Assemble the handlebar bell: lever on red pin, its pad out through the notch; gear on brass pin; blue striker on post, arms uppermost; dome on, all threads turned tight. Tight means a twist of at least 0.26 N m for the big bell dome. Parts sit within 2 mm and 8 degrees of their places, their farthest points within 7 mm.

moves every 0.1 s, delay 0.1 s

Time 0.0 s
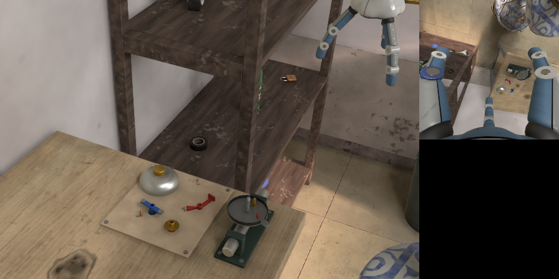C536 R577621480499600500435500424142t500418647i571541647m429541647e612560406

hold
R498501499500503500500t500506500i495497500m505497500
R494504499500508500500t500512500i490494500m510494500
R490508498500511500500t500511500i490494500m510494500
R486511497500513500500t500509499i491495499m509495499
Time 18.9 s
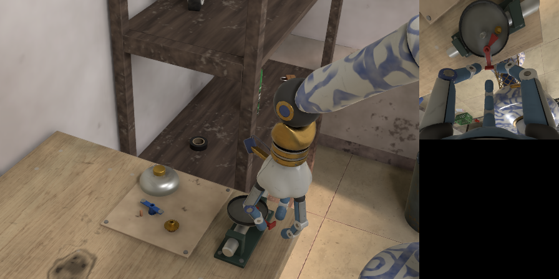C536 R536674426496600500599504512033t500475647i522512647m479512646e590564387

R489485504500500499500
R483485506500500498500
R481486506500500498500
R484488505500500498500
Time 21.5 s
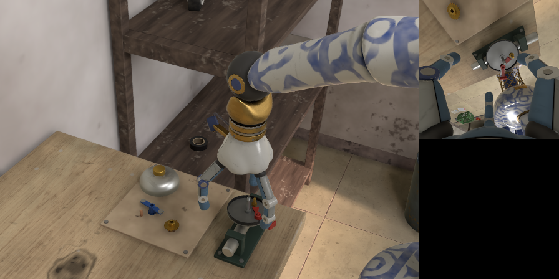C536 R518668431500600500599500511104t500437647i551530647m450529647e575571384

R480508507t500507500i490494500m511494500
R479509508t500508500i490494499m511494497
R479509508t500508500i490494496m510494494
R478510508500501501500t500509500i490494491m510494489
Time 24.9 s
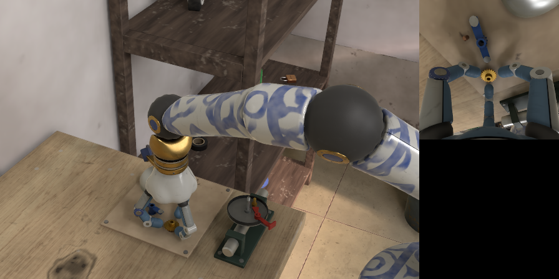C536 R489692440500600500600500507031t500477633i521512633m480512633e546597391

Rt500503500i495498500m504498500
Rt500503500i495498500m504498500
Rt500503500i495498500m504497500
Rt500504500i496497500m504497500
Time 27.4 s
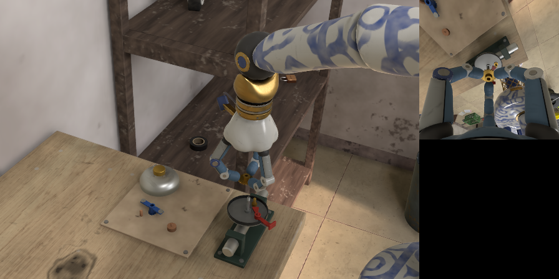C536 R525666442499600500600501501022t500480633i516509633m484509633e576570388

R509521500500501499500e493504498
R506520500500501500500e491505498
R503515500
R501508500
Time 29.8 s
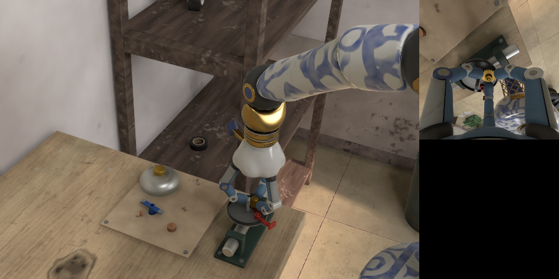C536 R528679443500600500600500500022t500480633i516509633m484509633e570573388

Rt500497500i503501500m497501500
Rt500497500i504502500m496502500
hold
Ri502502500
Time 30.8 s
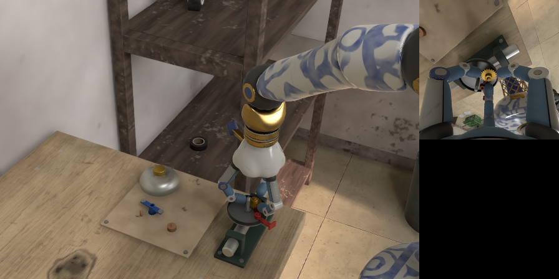C536 R528678443500600500600500500031t500476633i520512633m479511633e571573388

R500482500
R498479501
R491480502
R485483504
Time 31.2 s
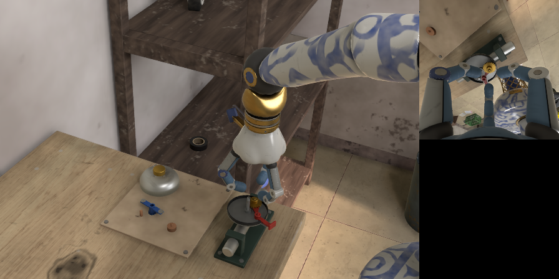C536 R526669443500600500600500500031t500476633i520512633m479511633e574571388

R484487504
R487491503
R493496501
hold
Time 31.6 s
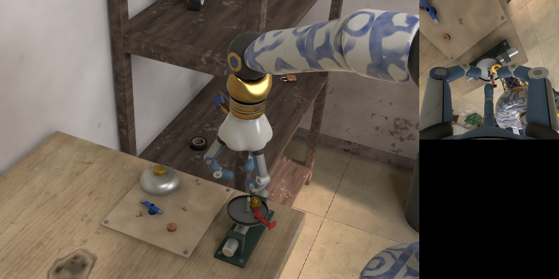C536 R520665444500600500600500500031t500476633i520512633m479511633e571573388

R500500500
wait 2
Rt500493506i506503506m494504506
Rt500479513i522512514m479513514
Rt500459515i536521515m464521515
Rt500455508i542524507m458524507
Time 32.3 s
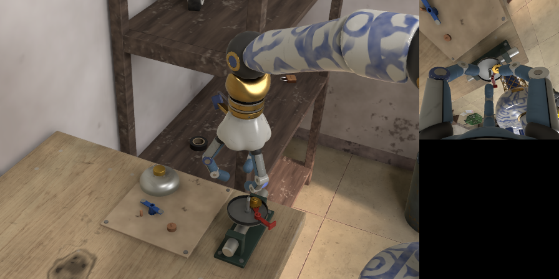C536 R520665444500600500600500500059t500463643i533519644m467519643e571573388

Rt500464501i529517501m472516501
Rt500480497i517510497m483510497
Rt500491498
hold
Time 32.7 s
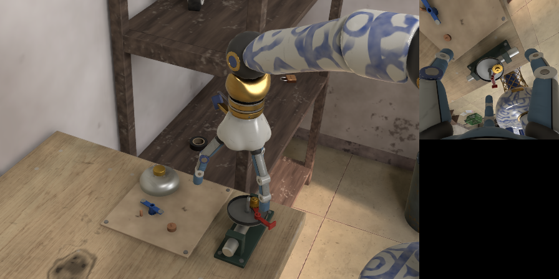C536 R520665444500600500600500500142t500420647i569540647m432539647e571573388

Rt500499500
R498500501500499500500t500513500i495497500m505497500
R496500501500496500500t500515500i490494500m510494500
R493501502500494500500i490494500m511494500
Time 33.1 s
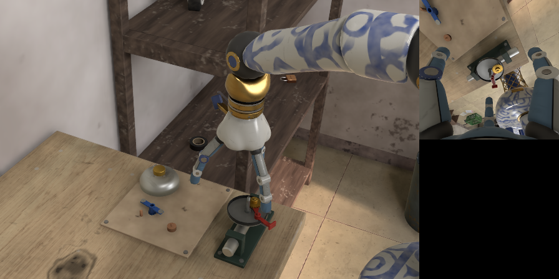C536 R520666444500600500600500501138t500425647i567539647m433539647e571573389

R490502502500493500500t500507500i491495500m510494500
R487503503500491500500t500505500i490494500m510494500
R485503504500490500500t500505500i490494500m510494500
R483504505500490500500t500505500i490494500m510494500
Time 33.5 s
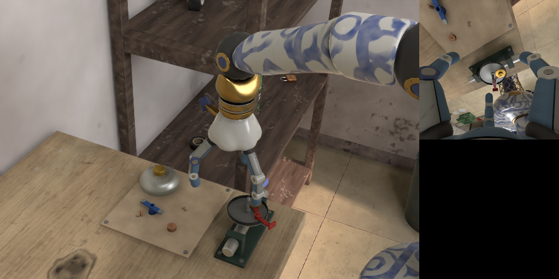C536 R515667445500600500599500514110t500436647i555531647m446531647e566576390

R480505505500489501500t500506500i490494500m510494500
R478506505500488501500t500507500i490494500m510494500
R477507506500488500500t500508500i490494500m510494500
R476507506500488500500t500508500i490494500m510494500
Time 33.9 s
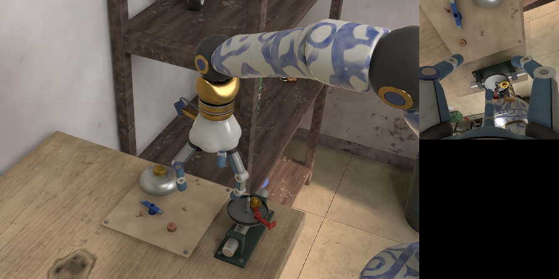C536 R506669447500600500595500531087t500443647i543524647m458524647e559581394

R476507506500487501500t500508500i489494500m510494500
R476508506500487501500t500508500i489494500m511494500
R476509506500487501500t500511500i489494500m511494500
R477510505500487501500t500512500i489494500m511494500
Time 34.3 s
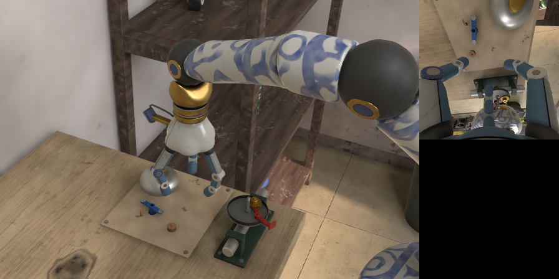C536 R495673449501600500587499549062t500454647i530518647m470517647e553588399

R478510505500488501500t500512500i490494500m509495500
R480510505500488500500t500512500i495497500m505497500
R483511504500489500500t500512500i496498500m504498500
R486510504500490501500t500504500i497498499m502499499
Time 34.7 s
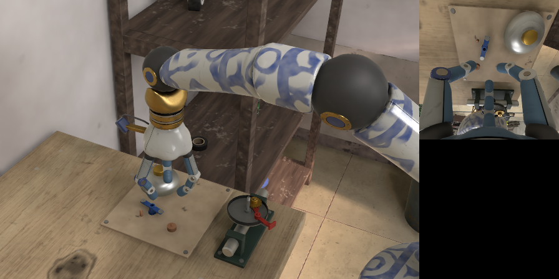C536 R485677451501600500576499564037t500469647i521512647m479512647e547595403

R488510503500490501500t500508497i487493494m513493494
R491510502500491501500t500503500i500500499m501500500
R494509502500493501500t500504499i497498499m503498499
R497507501500494500500t500510496i491495495m509494495
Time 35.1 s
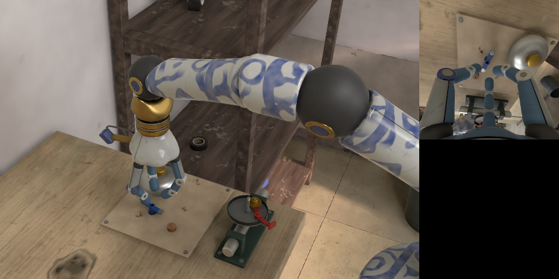C536 R480682451500600500567500575022t500476646i515508644m485509645e544599406

R498506500500496500500t500500501i503502501m497501501
R499504500t500499502i506504503m494503503
R500502500i509505504
hold
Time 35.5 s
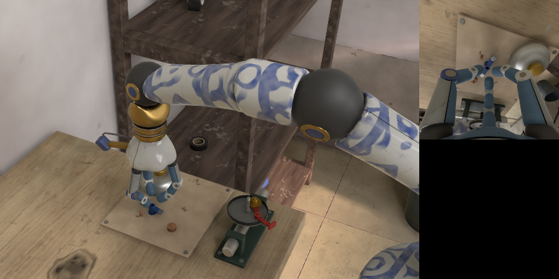C536 R480684452500600500563500578024t500478646i516510646m484509646e544601406

R500500500500499500500
Rm499501500
hold
R500501500
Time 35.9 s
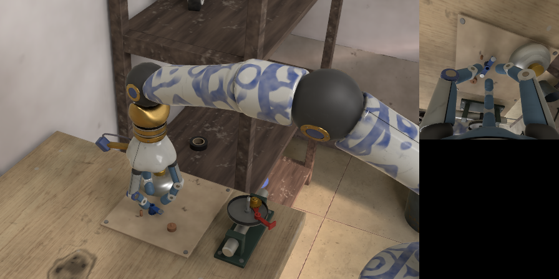C536 R480684452500600500562500578028t500478647i519511646m481511647e544601406

R500504500
R500506500
R500507500
R500507500
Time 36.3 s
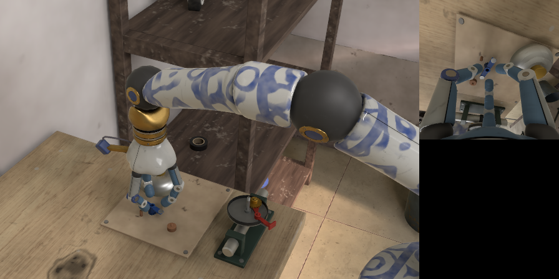C536 R479687451500600500562500578028t500478647i519511646m481511647e543602407

R500507500
R501505500
R501502500
R500500500
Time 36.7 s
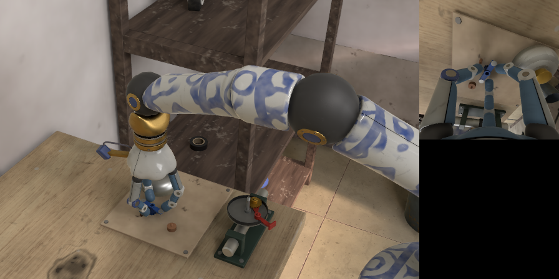C536 R480689451500600500562500578028t500478647i519511646m481511647e543602407

hold
R500500500500499500500
hold
hold
Rt500509500i498499500m503498500
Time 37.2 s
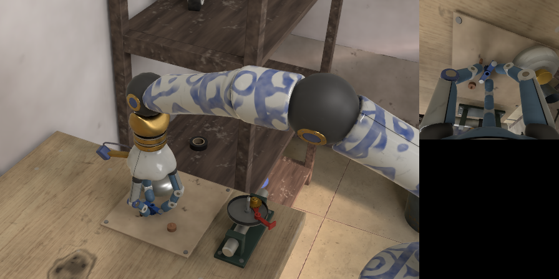C536 R480689451500600500562500579028t500478647i519511646m481511647e543602407

hold
hold
hold
Rt500503499i498498501
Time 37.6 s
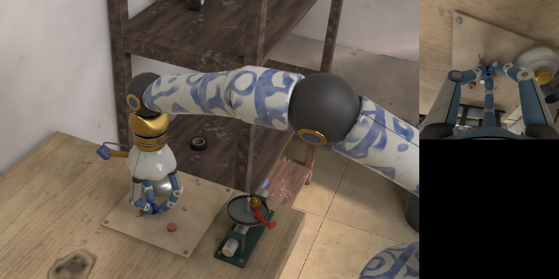C536 R480689451500600500562500579021t500485647i518511647m483510647e543602407

Rt500504498i497497500m502499499
Rt500505498i496496500m502498499
Rt500505497i496495498
Rt500505497m502497498
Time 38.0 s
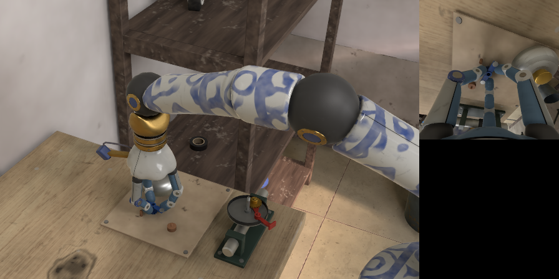C536 R480689451500600500562500579019t500486647i516510648m483510647e543602407

Ri497495496m502496498
hold
hold
R500495500
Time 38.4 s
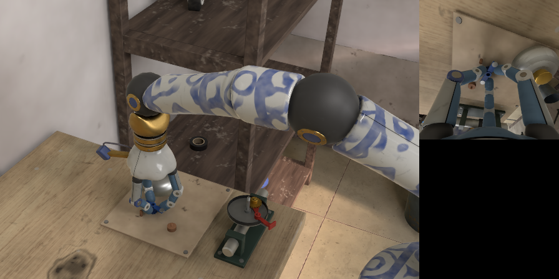C536 R480689451500600500562500579018t500486646i516509646m484510646e543602407

R500490500
R501488500
R502487500500499500500e502496496
R505487498500494500500
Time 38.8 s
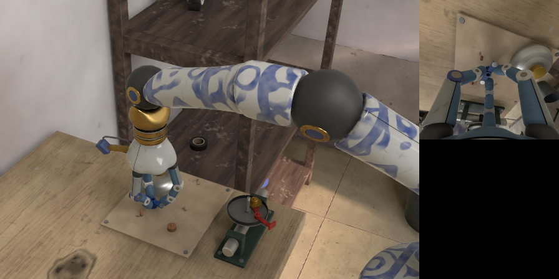C536 R480684452500600500561500579018t500486646i516509645m484510646e544600406

R510486495500487500500
R518484494500479500500
R524482492500473500500
R528481490499468499500
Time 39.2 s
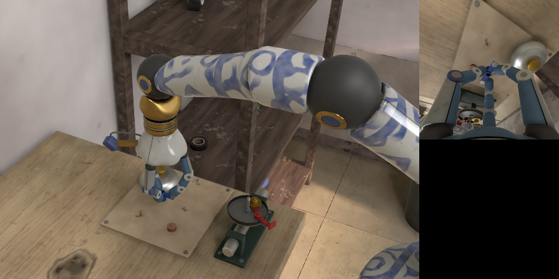C536 R487678449499600500535500594018t500486646i516509645m484510646e550591403

R532481489499464499500
R534482488500462499500
R535482488500460499500
R535484488499459499500
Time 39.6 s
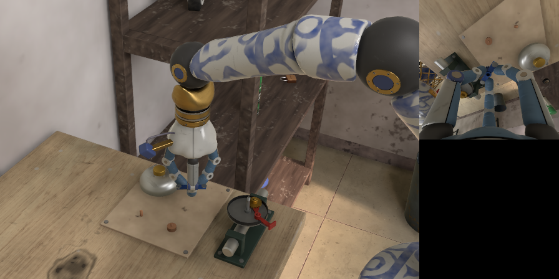C536 R502670445499600500479500598018t500486646i516509645m484510646e565577402

R535486488499460499500
R534488489500462499500
R530490490500464499500
R525494492499468499500
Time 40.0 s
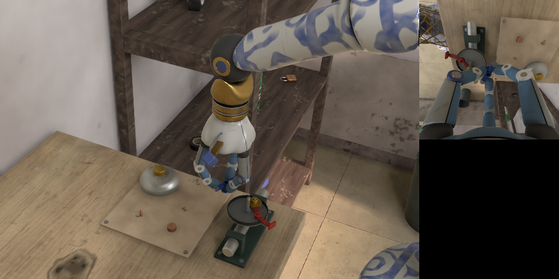C536 R517664441499600500428499570018t500486646i516509645m484510646e580567403

R520498494499473499500
R513502496500480499500
R508504497500488499500
R504503499500495499500
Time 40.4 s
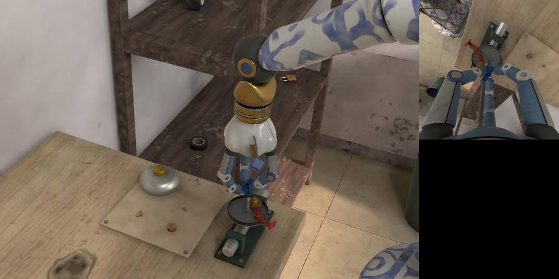C536 R523665439500600500410500544018t500486646i516509645m484510646e586565403

hold
hold
hold
R500501499
R501503499500501500500
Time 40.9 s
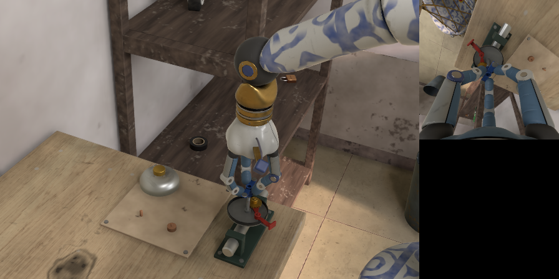C536 R524665439501600500410500543018t500486646i516509645m484510646e586565403

R501504500500502500500
R500503500
R500503500
R500503500
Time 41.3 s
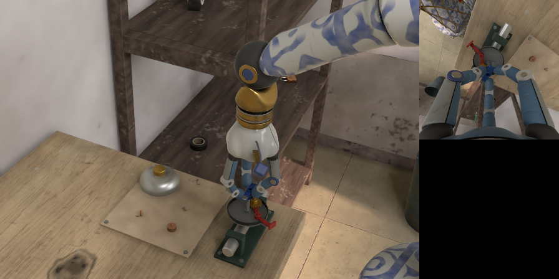C536 R524667439501600500410500544018t500486646i516509645m484510646e585565403

R500505500
R500508500
R500510500
R500510500
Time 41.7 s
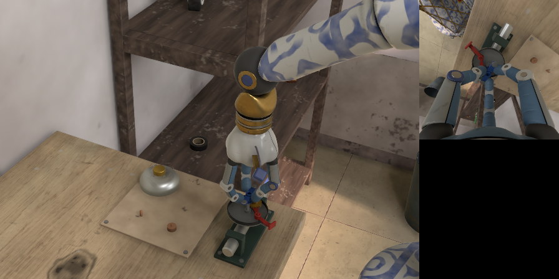C536 R524670439501600500411500545018t500486646i516509645m484510646e584566404

R500510500
R500510500500500501500
R500506500
hold
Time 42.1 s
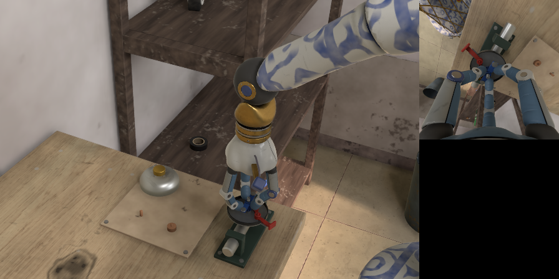C536 R524674439500600500410500545018t500486646i516509645m484510646e582566404

hold
Rt500501500i501500501m500500501
Rt500501500m500500501
Rt500499500i500500499m499500500
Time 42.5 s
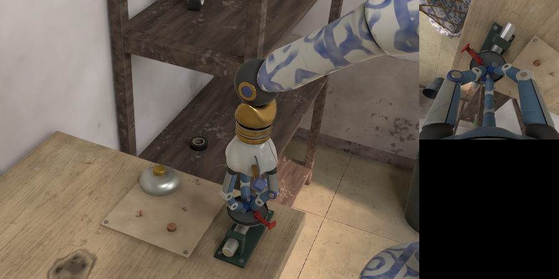C536 R524674439500600500410500545020t500485647i516510646m483510647e582566404

Ri500500499m499500499
Rt500498499i501501499m498501499
Rt500498500i503501500m497501500
Rt500497500
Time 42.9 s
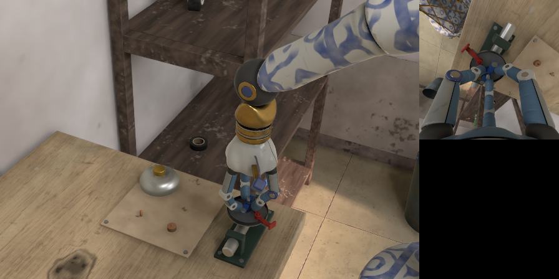C536 R524674439500600500410500545023t500483646i517510645m482511646e582566404

Rt500495500m499500500
R500498500t500493500i504502501m497502500
R500492500t500493500i504503501m496502500
R499487500t500495500i503502501m497502500
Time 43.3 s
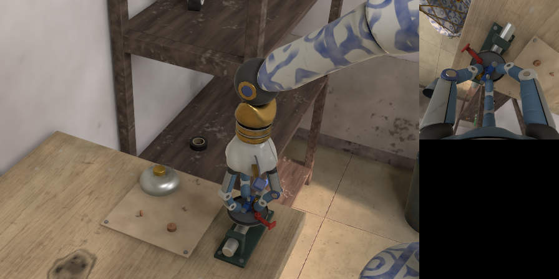C536 R524673439500600500411500545032t500476646i521512646m479512646e583566404

R498485501500499500500
R495487505500495500500
R489489511500488500500e492504501
R482492517500480499500i501500500
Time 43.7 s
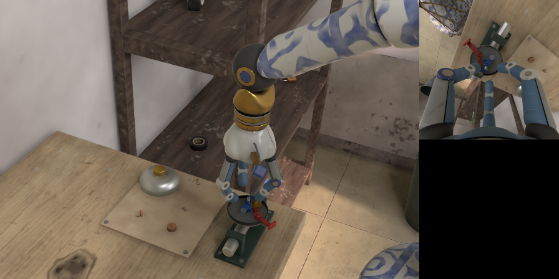C536 R521667441500600500407500536036t500474646i522513647m477513646e583566404

R474497523500474499500
R469501529500470500500
R465505531500467501500
R464507532500465501500
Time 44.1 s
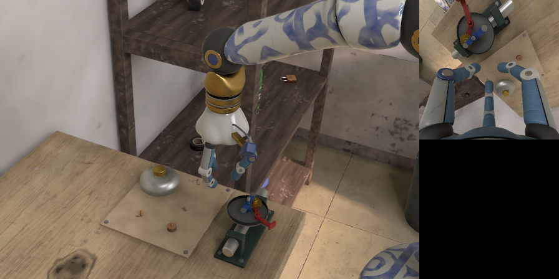C536 R507667452501600500400501492037t500474646i523513647m477513646e570574411

R464509533500463500500
R465512533500463500500
R466514531500465501500
R469515528500468502500
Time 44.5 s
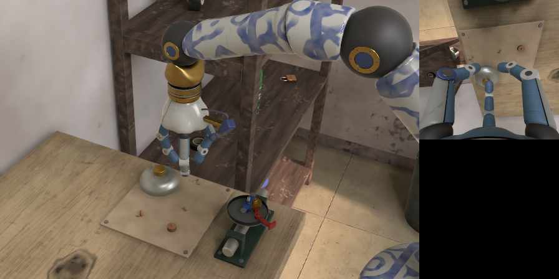C536 R491672465501600500419501441037t500474646i523513647m477513646e557589424

R474515523500471501500
R480514517501476501500
R487513511501483501500
R493509506500490501500
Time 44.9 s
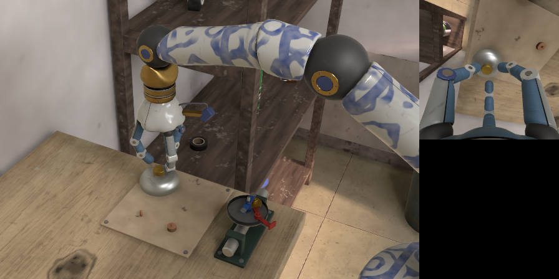C536 R482678472501600500445500416037t500474646i523513647m477513646e551602432

R497505503
hold
hold
hold
